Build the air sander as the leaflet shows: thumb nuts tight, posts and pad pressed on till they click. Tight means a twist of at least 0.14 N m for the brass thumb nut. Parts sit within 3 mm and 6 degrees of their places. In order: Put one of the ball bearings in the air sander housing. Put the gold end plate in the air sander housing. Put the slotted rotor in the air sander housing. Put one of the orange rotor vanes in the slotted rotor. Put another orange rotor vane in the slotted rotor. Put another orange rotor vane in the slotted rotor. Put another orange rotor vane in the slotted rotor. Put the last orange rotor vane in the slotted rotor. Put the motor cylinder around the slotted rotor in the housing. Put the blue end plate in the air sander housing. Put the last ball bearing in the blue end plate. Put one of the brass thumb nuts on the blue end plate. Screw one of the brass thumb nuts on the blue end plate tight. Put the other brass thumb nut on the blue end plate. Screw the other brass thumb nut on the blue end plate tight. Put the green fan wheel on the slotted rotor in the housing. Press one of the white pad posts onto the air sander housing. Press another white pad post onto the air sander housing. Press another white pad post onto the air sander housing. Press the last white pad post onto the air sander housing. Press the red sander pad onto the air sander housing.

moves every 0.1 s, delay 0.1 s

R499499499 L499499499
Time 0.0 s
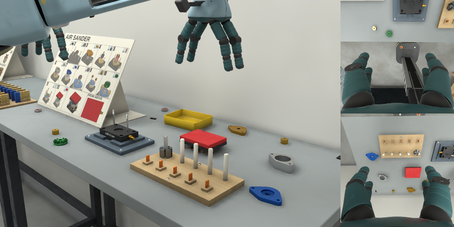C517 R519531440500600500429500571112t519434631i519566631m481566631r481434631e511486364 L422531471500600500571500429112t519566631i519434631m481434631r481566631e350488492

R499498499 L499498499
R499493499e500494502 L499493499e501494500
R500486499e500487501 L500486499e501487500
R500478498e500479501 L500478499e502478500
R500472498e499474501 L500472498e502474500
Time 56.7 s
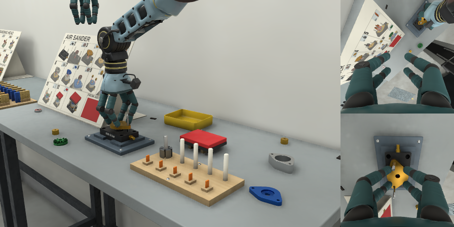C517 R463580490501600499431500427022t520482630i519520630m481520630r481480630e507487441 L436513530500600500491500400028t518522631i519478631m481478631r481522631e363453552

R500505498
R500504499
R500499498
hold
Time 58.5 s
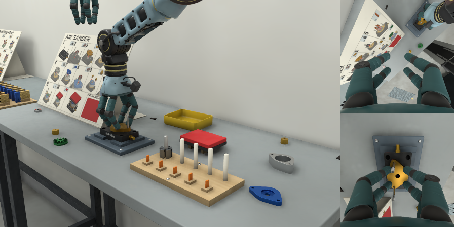C517 R463581490501600500431500427022t520482630i519520630m481520630r481480630e507488441 L436513530500600500491500400028t518522631i519478631m481478631r481522631e363453552

R501500499
R500500500
R500501500
R500501499
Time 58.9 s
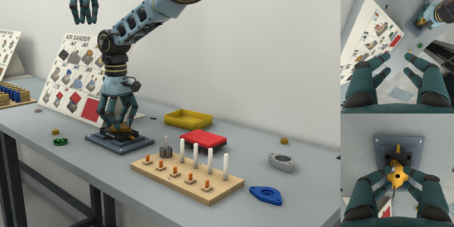C517 R463581490501600499432500427022t520482630i519520630m481520630r481481630e507488441 L436513530500600500491500400028t518522631i519478631m481478631r481522631e363453552

R500502499
hold
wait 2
Rt499523489i500464480m500464480r500535480
Rt499510496i500480492m500480492r500519492
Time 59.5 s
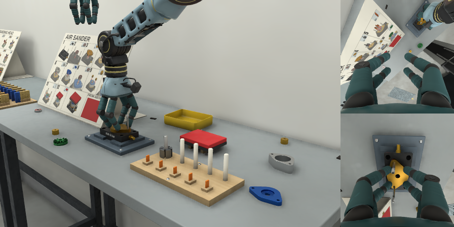C517 R463582490501600500432500427022t520482630i519520630m481521630r481480630e507488441 L436513530500600500491500400028t518522631i519478631m481478631r481522631e363453552

Rt499494500i500502499m500501499r500498499
Rt499488501i500510501m500509501r500490501
R500500499t499487502i500512501m500511501r500488501
Rt500492501i500512501m500512501
Ri500505500m500505500r500495500
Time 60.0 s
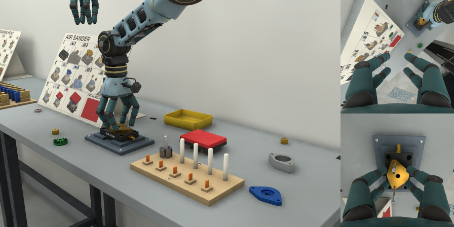C517 R463582490501600500432500427044t519470631i519530631m481529631r481471631e507488441 L436513530500600500491500400028t518522631i519478631m481478631r481522631e363453552

R499500498500501500500i500501500m500501500r500499500
Ri500499500
hold
hold
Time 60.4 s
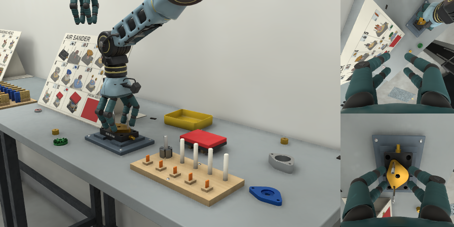C517 R463582490501600500431500427045t519469631i519531631m481531631r481470631e507489441 L436513530500600500491500400028t518522631i519478631m481478631r481522631e363453552

R500492499
R500484499t500506500i500494500m500494500r500506500
R500471499t500503500i500496500m500496500r500504500
R501462498500498500500t500512497i500481495m500481495r500518495
R504459494500493500500t500505500i500495500m500495500r500505500
